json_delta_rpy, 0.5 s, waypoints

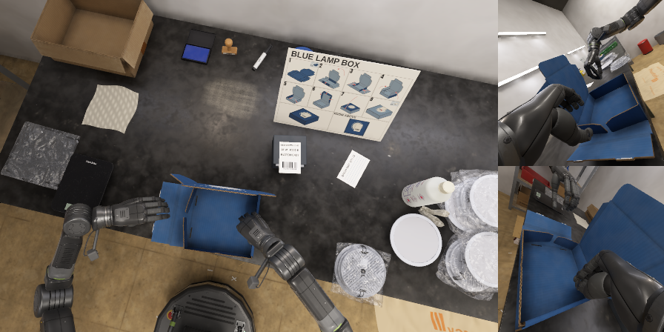R 566 -89 125, 11 17 -98, 52 83 21, 0, tips 14 44 123, 22 51 126, 4 50 125, -13 51 122, -27 53 109. L 542 184 151, 22 -50 -84, -30 78 -55, 50, tips 15 -14 124, 21 -79 125, 4 -79 125, -12 -80 121, -28 -82 109. Base. Camera 543 -104 1113, 22 5 -97, 22 -98 0

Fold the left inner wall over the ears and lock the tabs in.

{"right": {"position": {"x": 13.8, "y": 57.8, "z": -81.9}, "rotation": {"roll": 0.7, "pitch": -0.5, "yaw": -2.5}, "thumb": {"thumb_x": 1.0, "thumb_y": -0.2, "thumb_z": 0.2}, "index": {"index_x": -0.6, "index_y": -2.6, "index_z": -0.8}, "middle": {"middle_x": 0.3, "middle_y": -1.3, "middle_z": -0.7}, "ring": {"ring_x": 0.0, "ring_y": 0.2, "ring_z": 0.0}, "little": {"little_x": -0.1, "little_y": 0.7, "little_z": 0.0}}, "left": {"position": {"x": 20.7, "y": 49.2, "z": -85.5}, "rotation": {"roll": -3.2, "pitch": 0.1, "yaw": 1.6}, "thumb": {"thumb_x": 0.0, "thumb_y": -0.1, "thumb_z": 0.0}, "index": {"index_x": 0.0, "index_y": -0.1, "index_z": 0.0}, "middle": {"middle_x": 0.1, "middle_y": 0.3, "middle_z": 0.1}, "ring": {"ring_x": -0.3, "ring_y": -0.3, "ring_z": 0.0}, "little": {"little_x": 0.0, "little_y": 0.5, "little_z": -0.2}}, "base": {"forward": 0.0, "left": -0.1, "turn_left": 0.0}}
